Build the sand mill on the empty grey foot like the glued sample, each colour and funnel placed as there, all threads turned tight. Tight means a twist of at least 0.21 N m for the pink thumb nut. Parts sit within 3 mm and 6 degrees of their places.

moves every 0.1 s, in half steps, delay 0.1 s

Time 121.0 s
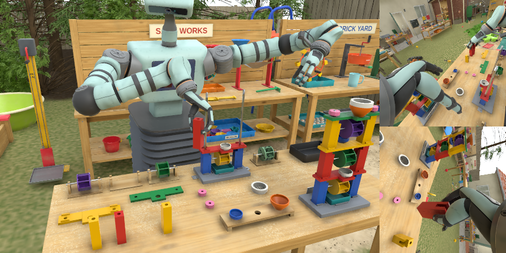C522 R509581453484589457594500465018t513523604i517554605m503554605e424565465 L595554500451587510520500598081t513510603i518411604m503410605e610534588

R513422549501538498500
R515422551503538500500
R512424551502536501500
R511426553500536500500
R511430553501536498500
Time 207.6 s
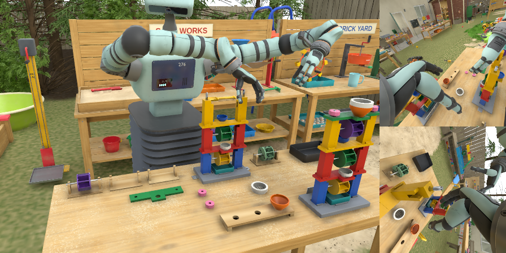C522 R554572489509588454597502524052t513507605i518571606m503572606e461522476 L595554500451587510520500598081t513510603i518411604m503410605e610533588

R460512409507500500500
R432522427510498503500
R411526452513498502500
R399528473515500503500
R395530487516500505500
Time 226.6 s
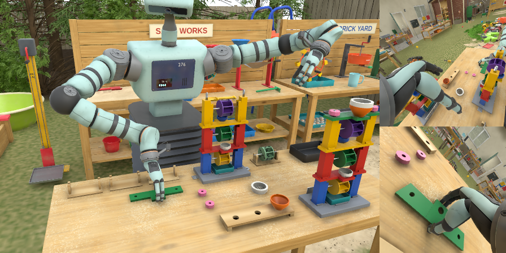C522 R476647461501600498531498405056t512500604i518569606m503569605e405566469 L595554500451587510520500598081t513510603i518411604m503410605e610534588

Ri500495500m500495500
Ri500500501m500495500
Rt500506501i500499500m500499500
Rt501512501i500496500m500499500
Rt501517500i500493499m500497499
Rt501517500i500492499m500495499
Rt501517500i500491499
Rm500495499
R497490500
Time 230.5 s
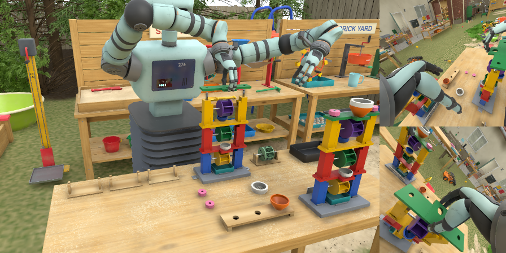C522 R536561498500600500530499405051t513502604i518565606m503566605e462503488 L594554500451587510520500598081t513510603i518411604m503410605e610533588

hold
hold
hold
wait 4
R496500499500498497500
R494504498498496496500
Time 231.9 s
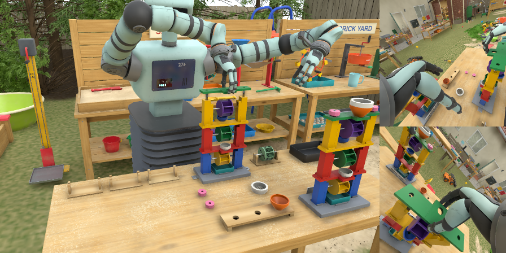C522 R536563498502600499532498405051t513502604i518565606m503566605e462504486 L595554500451587510520500598081t513510603i518411604m503410605e610533588

R496502502
hold
hold
Rt499516500i499490498m501495500
hold
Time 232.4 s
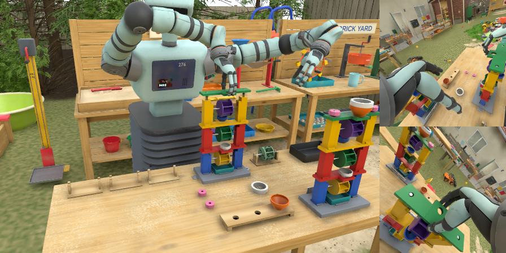C522 R536565498502600499532498405051t513502604i518565606m503566605e462505486 L595554500451587510520500598081t513510603i518411604m503410605e610533588

R497498500
R497510500
R497520500
R497520500
R496514502
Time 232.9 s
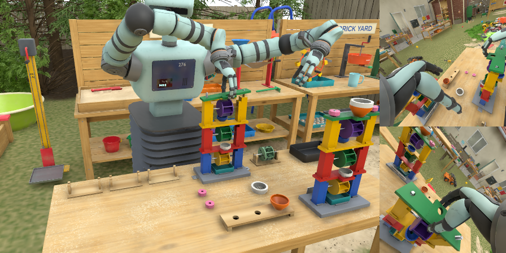C522 R536568498502600499532498405051t512502604i517565605m504566606e463506486 L595554500451587510520500598081t513510603i518411604m503410605e610533588

R496506502
R497500500
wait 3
Rt500508500i500495499m500498499
R496496502t500501500i500500501m500499500
Rt500499500i500501500m500501500
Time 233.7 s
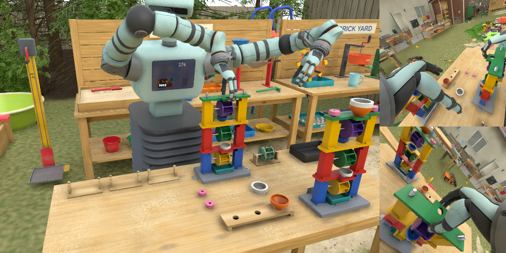C522 R536569498502600499532498405053t512501604i518566605m504566606e463507485 L595554500451587510520500598081t513510603i518411604m503410605e610533588

R497494500t500499500i500501500m500502500
R497492500t500498500i500502499m500502500
R496488499t500498500i500503500m500503500
R494470498t500495500i500510500m500509500
R489450495500498500500t500498500i500510500m500510499
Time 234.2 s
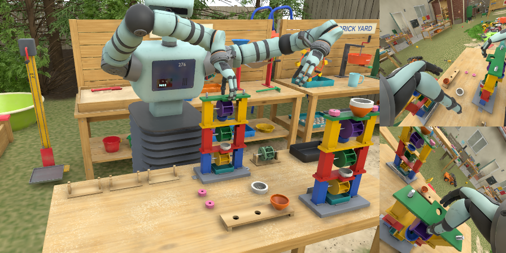C522 R536568497502600499532498405059t512498604i518569605m504569606e463507485 L595554500451587510520500598081t513510603i518411604m503410605e610533588

R466444472500492500500t500501500e448492477
R441448449500486500500t501503500e417508454
R427470434500478500500t500504500
R424494427500472500500t500503500
R435524433502468501500
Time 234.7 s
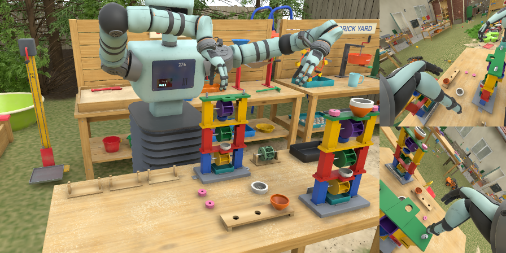C522 R521557483503600499547498412066t513500604i518578605m504579605e439510474 L594554500451587510520500598081t513510603i518411604m503410605e610534588

R451550444500466503500
R468574459499464502500
R483588470500464500500
R491598478500466500500
R495602484499466502500
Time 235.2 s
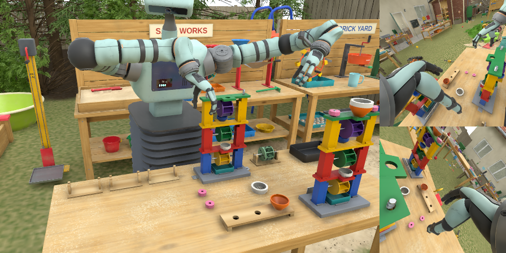C522 R513575472502600500572499430065t513501604i518578605m504579605e425530466 L595554500451587510520500598081t513510603i518411604m503410605e610533588

R496604485500466500500
R499604484500466500500
R501602486500466500500
R499602487500466500500
R498602486500466500500
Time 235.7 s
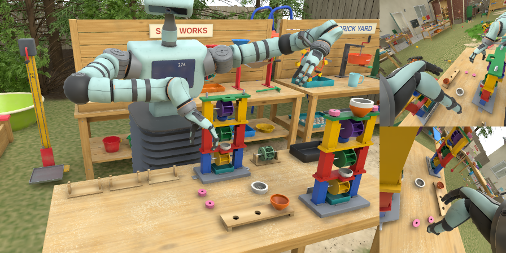C522 R513605467500600501590500457065t513501604i518578605m504579605e419555464 L595554500451587510520500598081t513510603i518411604m503410605e610533588

R498598486498468499500
R498578489498474499500
R499552492498482499500
R500526497500490500500
hold
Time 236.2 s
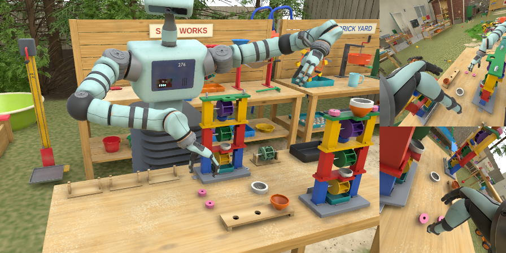C522 R514627464500600501598500480065t513501604i518578605m504579605e418569467 L595554500451587510520500598081t513510603i518411604m503410605e610533588

hold
hold
hold
R497512500t500506500i500494500m500494500
R497526500t500512500i500488500m500488500
R499530502497500500500t500504500i500498500m500499500
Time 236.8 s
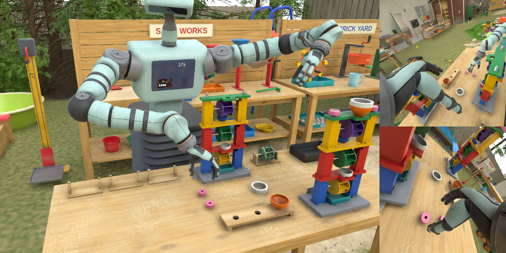C522 R514630464500600501598500480059t513503604i518575605m504575605e418571467 L595554500451587510520500598081t513510603i518411604m503410605e610533588

R498528503t500508500i500496500m500498500
R499528502t500503500i500496500m500496500
R497530500t500504500i500495500m500495500
R499530502i500497500m500495500
R499530502t500504500i500497500m500499500
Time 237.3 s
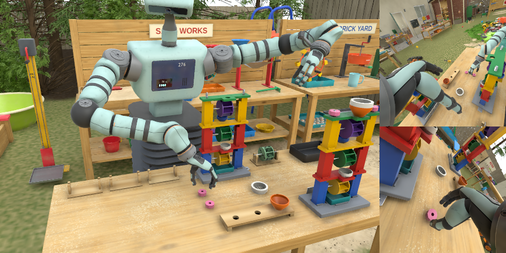C522 R514639464500600500598500480043t513512604i518567605m504568605e419576469 L595554500451587510520500598081t513510603i518411604m503410605e610533588

R496532502t500501500i500499500m500498500
R497530500t500504500i500497500
R499518502t500499500i500501500
hold
hold
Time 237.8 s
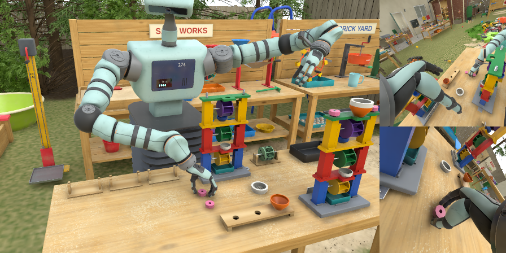C522 R514646464500600500598500480040t513513604i518566605m504566605e420581471 L595554500451587510520500598081t513510603i518411604m503410605e610533588

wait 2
Rt500505500i500495500m499495500
hold
Ri500495500m500495500
Rt500504500i500495500m500495500
Rt500504500i500495500m500495500
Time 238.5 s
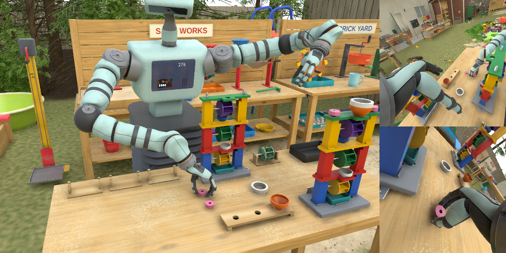C522 R514646464500600500598500480030t513518604i518560605m503560605e420581471 L595554500451587510520500598081t513510603i518411604m503410605e610533588

Rt500504500i500495500m500495500
Rt500504500i500495500m500495500
Rt500499500i501500500m500495500
Rt501510498i500494498m500498499
Rt502521494i499488496m500496498
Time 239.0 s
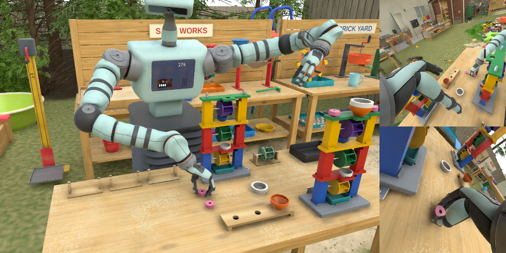C522 R514646464500600500598500480024t513519605i518556605m503555606e420581471 L595554500451587510520500598081t513510603i518411604m503410605e610533588

Rt502525491i499486495m500495497
Ri499486495m501494497
R498482503t502524492i499484495m501492497
R498452503i499482494
R496422505500492500500
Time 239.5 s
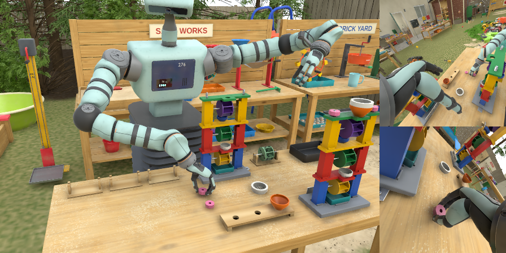C522 R514643464500600500598500480021t513522604i517556605m503555605e420581471 L595554500451587510520500598081t513510603i518411604m503410605e610533588

R499400512500482500500t503525491
R499390514500474500500t503526490i500482494m500491497
R500386517500468500500
R499386519500466500500
R497386520502466501500
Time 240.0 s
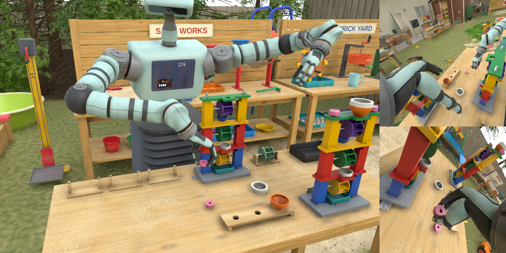C522 R514616467500600499600500501021t513522604i518556605m503555605e418564466 L595554500451587510520500598081t513510603i518411604m503410605e610533588

R497386520502466501500
R499386519500466500500
R499386519501466498500
R499386519503466500500
R501386523502464501500
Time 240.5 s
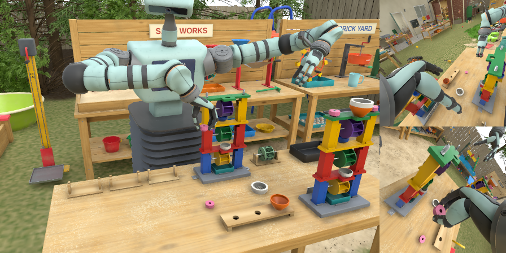C522 R514585472500600499595500533021t513522604i518556605m503555605e419547464 L595554500451587510520500598081t513510603i518411604m503410605e610533588

R501388528500464500500
R502398541500464500500
R505408558500462500500
R507436572500466500500
R508474583500472500500
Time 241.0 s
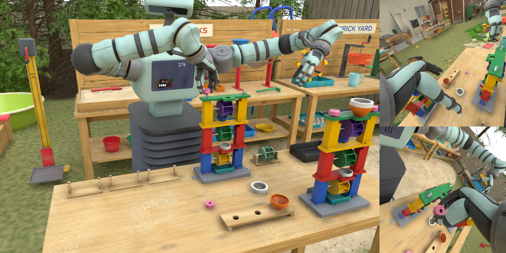C522 R515558484500600499578500563021t513522604i518556605m503555605e427533465 L595554500451587510520500598081t513510603i518411604m503410605e610533588

R507504568502482501500
R501516536
R499516512501498498500
R496508502
hold
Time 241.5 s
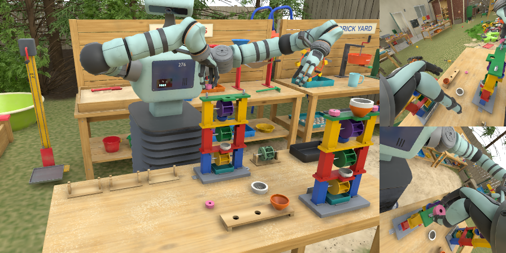C522 R517560495500600499570500572021t513522604i518556605m503555605e433533465 L595554500451587510520500598081t513510603i518411604m503410605e610533588

hold
hold
hold
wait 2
R497502500502500501500
R497508500
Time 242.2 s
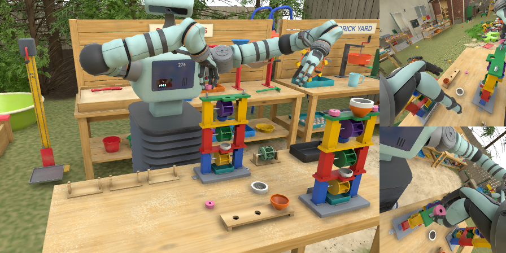C522 R517560495500600500570500572021t513522604i518556605m503555605e433533465 L595554500451587510520500598081t513510603i518411604m503410605e610533588

R497514500
R497516500
R497510500
hold
R498498503
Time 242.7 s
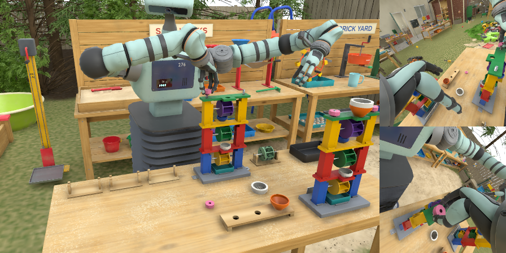C522 R517564495500600500570500572021t513522604i518556605m503555605e433536465 L595554500451587510520500598081t513510603i518411604m503410605e610533588

hold
hold
R496502502
R496506502
R497506500
R497506500500506500500
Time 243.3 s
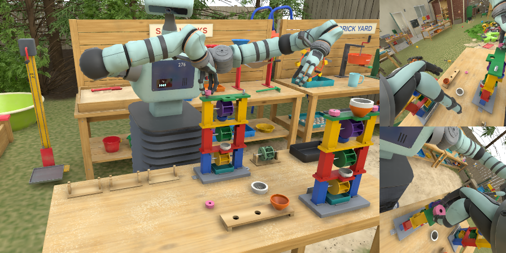C522 R517565495500600500570500572021t513522604i518556605m503555605e433537465 L595554500451587510520500598081t513510603i518411604m503410605e610533588

R497504500500540500500
R497502500497576500500
R496502502497592500500
R496502502500596500500
R497500500500596500500
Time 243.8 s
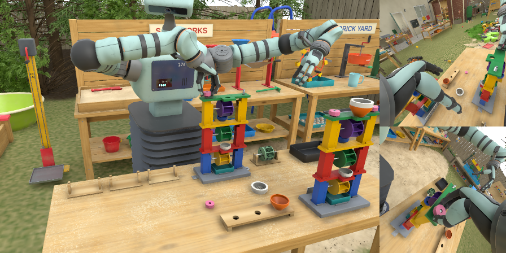C522 R517566495499600499595501532020t512522604i518556605m503555605e426529466 L595554500451587510520500598081t513510603i518411604m503410605e610533588

R497500500500594500500
R496502502500596500500
R498502503500596500500
R499500502498596499500
R497500500497596500500
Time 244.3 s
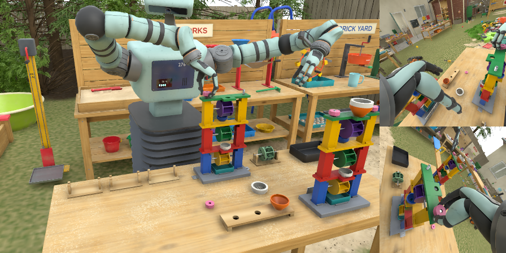C522 R517566495499600501584501445020t511522604i518556605m503555605e432507475 L595554500451587510520500598081t513510603i518411604m503410605e610534588

R497500500499596502500
R497500500499590502500
R497500500497558500500t506526491i499481493m501491496
hold
R496500502500504500500
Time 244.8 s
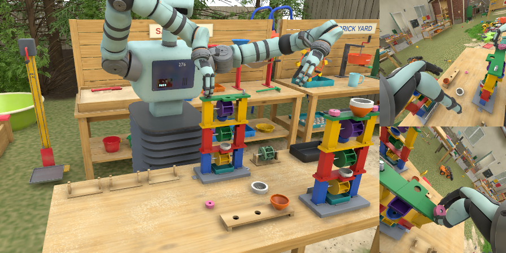C522 R517566495500600500521500402020t511522604i518556605m503555605e449489494 L595554500451587510520500598081t513510603i518411604m503410605e610534588

hold
Rt504520494i498486496m501494498
Rt501507499i499495499m500498500
Rt499500500i500501500m500501500
Rt500499500m500501500
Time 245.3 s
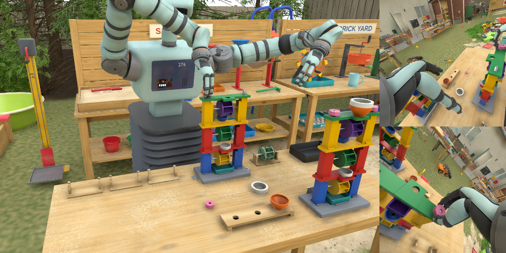C522 R517566495500600500519500402024t512520605i519557606m503556605e450489494 L595554500451587510520500598081t513510603i518411604m503410605e610534588

Rt500498500i500501500m500502500
Rt500498500i500502500m500502500
Rt500495500i500505500m500505500
Rt501492500i500510500m500510500
Ri499507500m500508500
Rt501496500
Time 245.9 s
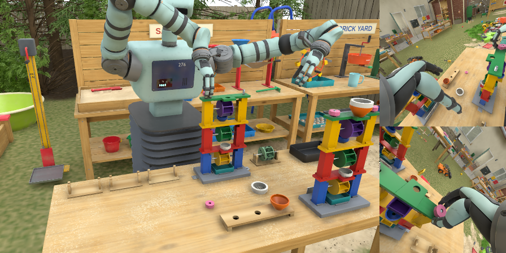C522 R517566496500600500519500402034t512515605i519563606m503562605e450489494 L595554500451587510520500598081t513510603i518411604m503410605e610534588

Rt500499500
hold
R498498499
R499500492
R502500484500498500500
R515500483500492500500
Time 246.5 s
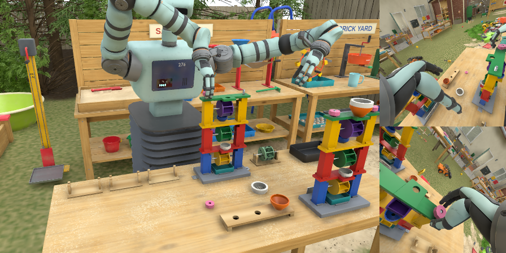C522 R517567495500600500519500402042t513512605i518566606m503567605e450489494 L595554500451587510520500598081t513510603i518411604m503410605e610534588

R528498486501486498500
R528498479501482498500
R518498469498480499500t502506500
R500498466498480499500t501508500
R483498470500480500500t498509500
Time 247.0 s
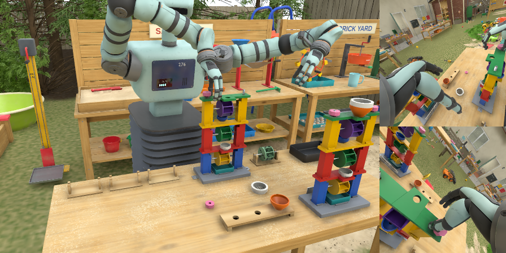C522 R523567489500600500532501405048t515506605i518566606m503567605e450495488 L595554500451587510520500598081t513510603i518411604m503410605e610534588

R467498484500480500500t495507499
R462498502498480499500t492503499
R466498522500480497500t492497500
R477498538500480500500t494492500
R496498542500480500500t497490501
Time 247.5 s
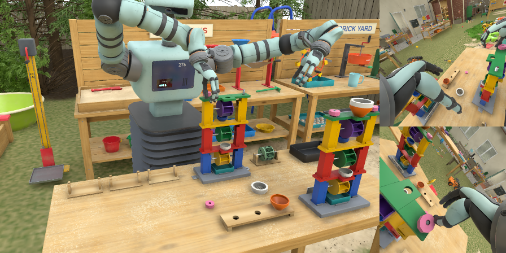C522 R517567486500600500548500412032t512522603i518566606m503567605e439498482 L594554499451587510520500598081t513510603i518411604m503410605e610533588

R515498541500480500500t500490501
R530498527500482500500t503493501
R536498512500482500500t506496501
R534498495500482500500t507500500
R525498479501482498500t507505500
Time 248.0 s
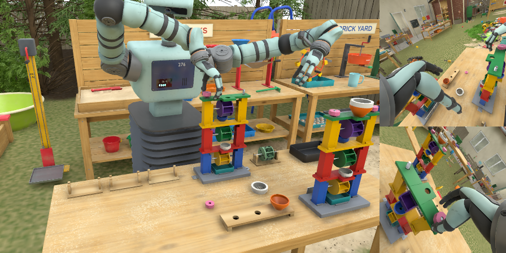C522 R522567494499600500564500423049t508505604i518566606m503567605e443500481 L595554500451587510520500598081t513510603i518411604m503410605e610534588

R513498469501480498500t504508500
R496496468498480499500t501510500
R477498473498482499500t496510500
R465498484500480500500t493506500
R459500502500480500500t491499500
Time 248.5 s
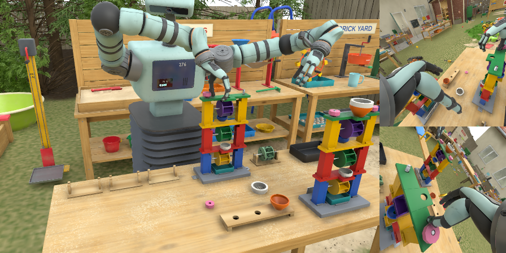C522 R525567488499600500576500435038t523516604i518566606m503567605e438507476 L595555500451587510520500598081t513510603i518411604m503410605e610534588

R460502520501480498500t489492501
R474500538501480498500t491486502
R493498547498480499500t496484502
R515498543500480500500t501488501
R529498531500480500500t504492500
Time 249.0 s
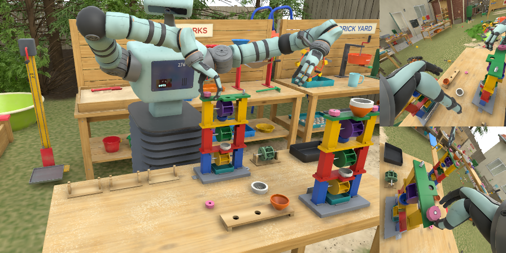C522 R519567493500600500587500450040t506514604i518566606m503567605e432509474 L594554500451587510520500598081t513510603i518411604m503410605e610533588

R535498510500482500500t507497500
R535498493500482500500t507502500
R523498479500482500500t505507500
R508498469500482500500t501510500
R491498468500480497500t496511500
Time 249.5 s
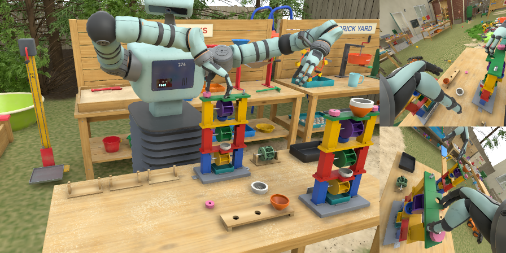C522 R527567495499600500594501467052t518502604i518566606m503567605e438513472 L595554500451587510520500598081t513510603i518411604m503410605e610534588

R475498469500480497500t493509500
R461502482500480500500t490502501
R454502501500480500500t489494501
R458502524500480500500t488486502
R470500540500480500500t493482502
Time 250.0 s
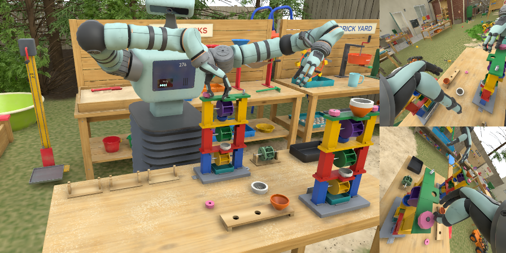C522 R522567490499600500599501486029t511525602i518566606m503567605e428519469 L595555499451587510520500598081t513510603i518411604m503410605e610533588

R494498548500480500500t498484501
R514498545500480500500t503490501
R529498529500480500500t506495501
R535498510500482500500t508501501
R532498491501482498500t506507501
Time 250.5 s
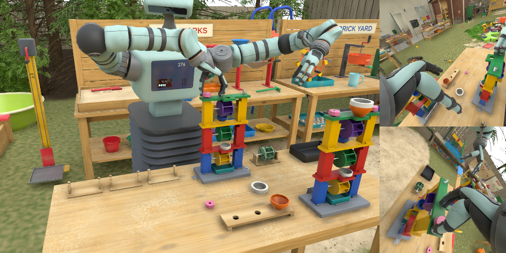C522 R523567500499600500600501503053t507501604i518566606m503567605e432520469 L594554500451587510520500598081t513510603i518411604m503410605e610533588

R522498477501482498500t502512501
R506498468498480499500t496514500
R488500462498480499500t493513500
R472502467500480500500t488506500
R457502481500480500500t488497500
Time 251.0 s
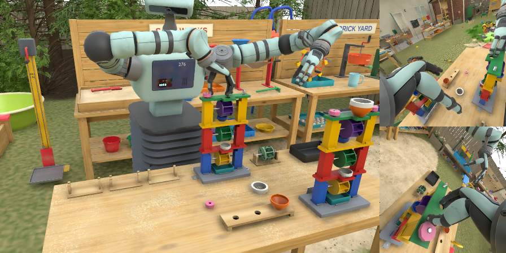C522 R528566496500600500598500520036t523518604i518566606m503567605e435526467 L595554501451587510520500598081t513510603i518411604m503410605e610534588

R452502504498480499500t489491500
R457500528500480500500t494487501
R476496542500480500500t498488501
R496496546500480500500t504492501
R513498539500482500500t508497501
